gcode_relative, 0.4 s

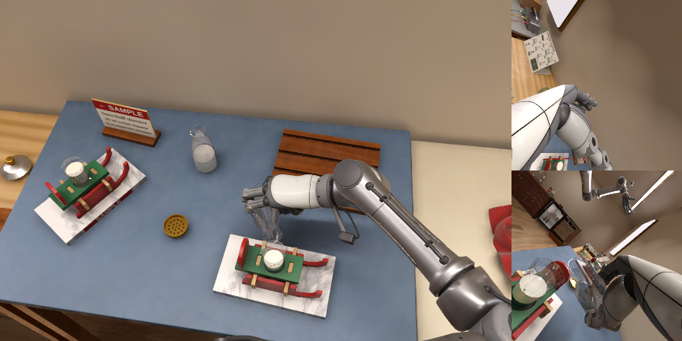R 492 -309 148, 29 41 -86, 11 88 46, 50, tips 13 17 134, 26 83 135, 6 84 135, -11 47 60. L 551 348 654, 58 -80 -17, -72 -60 35, 104, tips 9 10 133, 25 -112 135, 6 -113 135, -11 -113 131. Camera 28 -282 996, 55 -2 -83, -11 -99 -5

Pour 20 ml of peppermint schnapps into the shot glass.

T1 G91 G1 X0.5 Y0.8 Z-3.6 A0.0 B0.0 C0.0 S35.9
